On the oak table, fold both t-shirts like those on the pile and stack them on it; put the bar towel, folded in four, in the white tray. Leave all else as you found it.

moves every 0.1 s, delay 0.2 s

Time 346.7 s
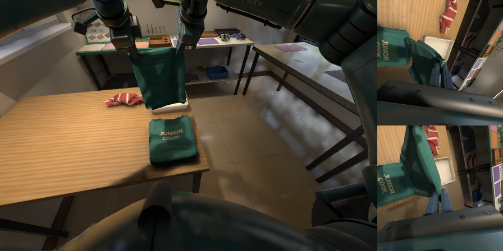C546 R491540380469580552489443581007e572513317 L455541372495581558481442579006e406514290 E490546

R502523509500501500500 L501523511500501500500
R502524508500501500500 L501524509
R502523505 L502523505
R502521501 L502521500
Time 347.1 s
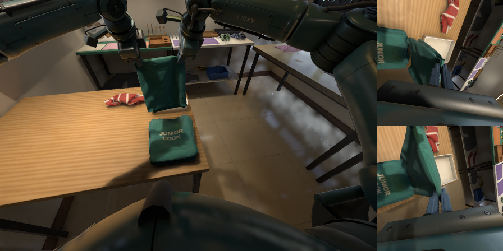C546 R492549384470580552491443582007e572517318 L455550377496582558483443580006e407519292 E490546

R503518490 L503517490
R504514481 L503514481
R504512478 L503513478e488501493
R504513479 L503514479
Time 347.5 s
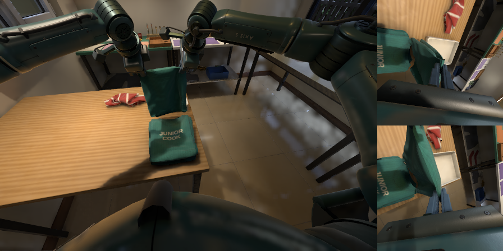C546 R493558382470580552491443582007e574521319 L456558375496581558483442580006e406523292 E490546

R504515480 L503515480
R503515481 L503515481
R502512485 L502512485
R501508489 L502509489
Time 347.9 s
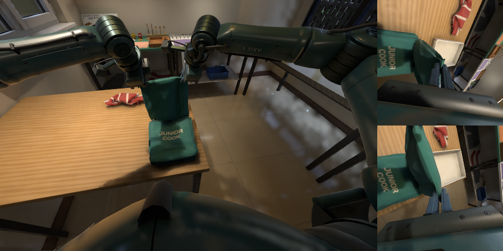C546 R495564372470580553491443582007e580522317 L458565366496581558483442580006e401524289 E490546

R501504494 L501505494
hold
R500500500
hold
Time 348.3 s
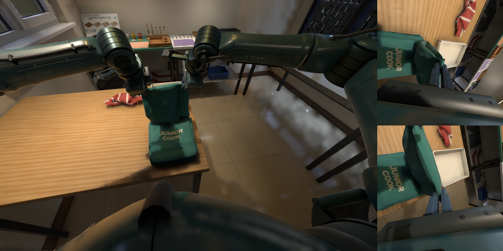C546 R495567368470580552491443582007e582524317 L459568362496581558483442580006e399526288 E490546

hold
hold
hold
hold
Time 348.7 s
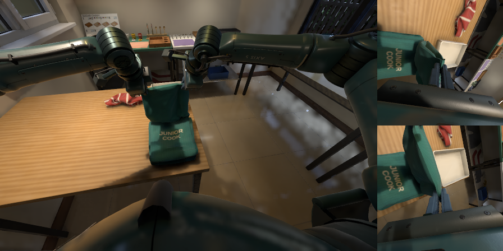C546 R495567368470580552491443582007e582524317 L459568362496582558483442580006e399526288 E490546

hold
hold
R501504495 L501504495
R502509489 L502509489
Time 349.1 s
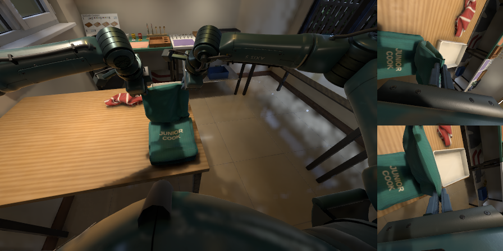C546 R495567369470580552491443582007e582524317 L459568362496582558483442580006e399526288 E490546

R504514484e508500497 L503514483
R504518479e509502497 L504517479
R504519477 L504519477
R504520477 L504520477499500500500
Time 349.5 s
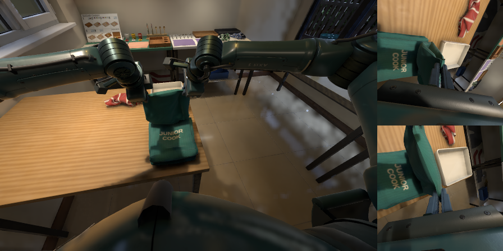C546 R496572363470580553491443582007e584525316 L460572356496581558483442580006e397528287 E490546

R505520478 L504520478
R505519477 L504520478
R504520477 L504520477
R504520478 L504520477
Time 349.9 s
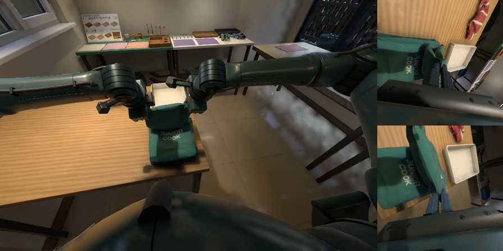C546 R498581353470580552491443582007e588528315 L462581346496582557483443580006e395531286 E490546

R504520478 L504520478
R504520478 L504521478e499508500
R504521478 L504521478e500507501
R504521478e502511500 L504521478
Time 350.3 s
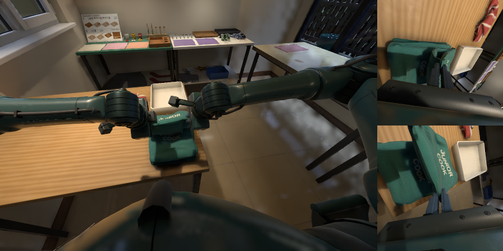C546 R500589343471580552491443582007e590533315 L463590336496582557483443580006e394536286 E490546

R504521478e501510500 L504520479e500505501
R504521478e500512500 L504520479e503515501
R504522478e499515500 L504522479e501521500
R503521480e499515500 L503522480e502519500
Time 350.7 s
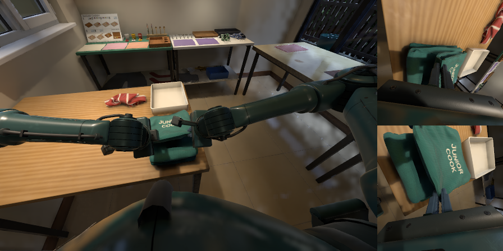C546 R502599333470580552491443582008e590538315 L465599327496582558483443580006e394539286 E490546

R502517484 L502517484e504511501
R502513488 L502512488
R501506493 L501506494
hold
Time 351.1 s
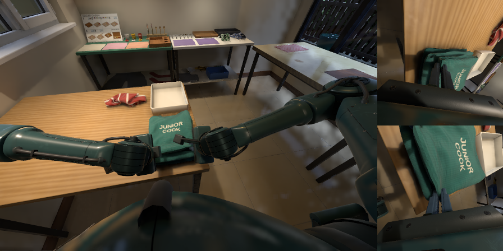C546 R503607326471580553491443582008e590544314 L466607319496582558483443580006e395546286 E490546

R500500500
L500500500
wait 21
L500500500500500500510
hold
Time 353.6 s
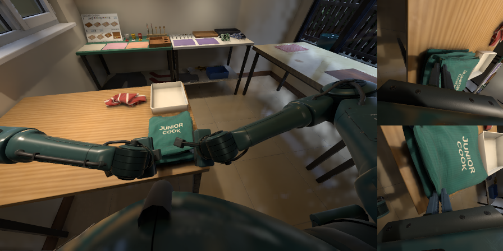C546 R504608325471580552491443582008e590545314 L467608318496582557483443580006e396547286 E490546

L500499500500500500495
hold
hold
hold
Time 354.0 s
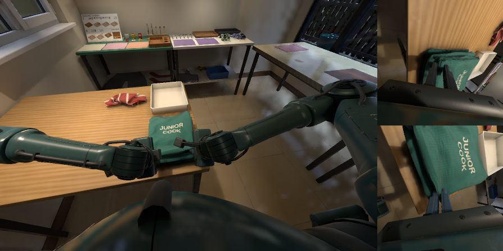C546 R504608325471580552491443582008e590545314 L467608318496582557483443580012e396547286 E490546

R500500500500500500512 L500500500500500500512
R500499500
R500498500500500500512 L500499500500500500515
hold
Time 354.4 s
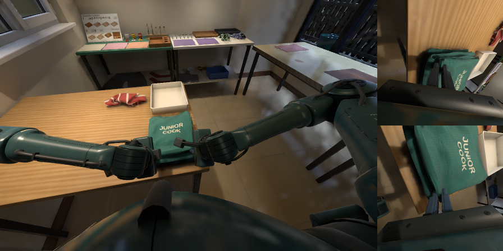C546 R504608325471580552491443582014e590545314 L467608318496582557483443580011e396547286 E490546

R500499500 L500498500
R501495496499499500500 L501495496499500500500
R502489491497499499500 L502490490497500499500
R502482488494500499500 L502483488495500499500
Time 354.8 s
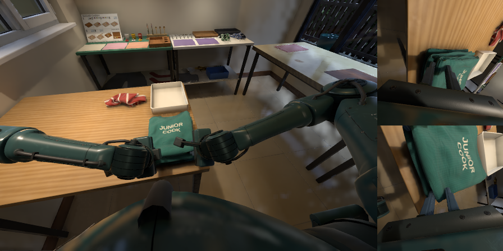C546 R504607325471580552491443582026e590545314 L467608318496582557483443580026e396547286 E490546

R501476489492500499500 L501476489493500499500
R499473495492499498500 L499472495491500499500
R496471502492499498500 L496471501491501498500
R491471507491499498500e495475502 L492472506492501498500
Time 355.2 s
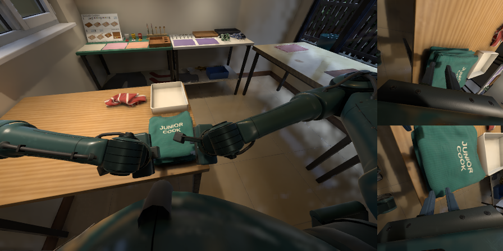C546 R504599320471584546490450586026e591540314 L467600313497586551482449584026e395543286 E490546

R489473509492499498500 L489473509492500499500
R488476511494500499500 L488476512494500499500
R487479514496500500500 L487479515496500499500
R484480518498500500500 L485481518
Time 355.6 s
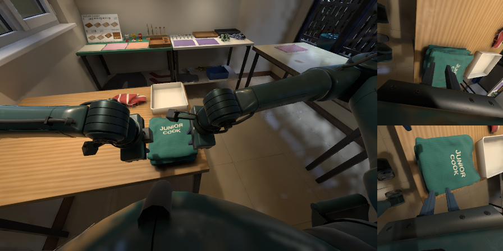C546 R501588322473590535487461591026e589531315 L464589315499592540482461590026e391535283 E490546

R483483520 L483482520499500500500
R485487518499500500500 L484487518499500500500
R488492514 L488491515499500500500
R493495508 L494495509
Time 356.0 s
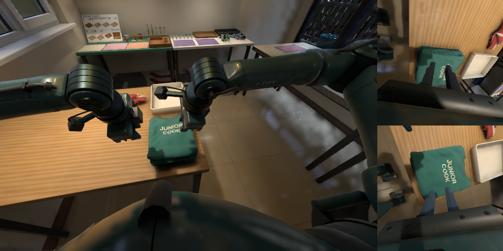C546 R495579330474591531487465593026e583527317 L458580323500593536482465592026e387532279 E490546

R498498503500500500500 L498498503
hold
hold
hold
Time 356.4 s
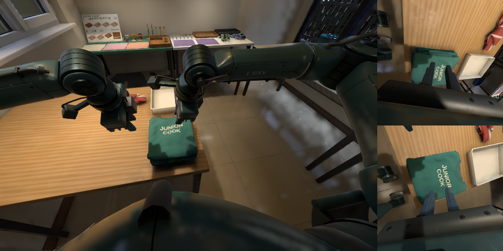C546 R491577334474592530486466593026e580526318 L454577327500594535482466592026e386531278 E490546

B501502500
B503505500
B506509500
B508514500
B510518500
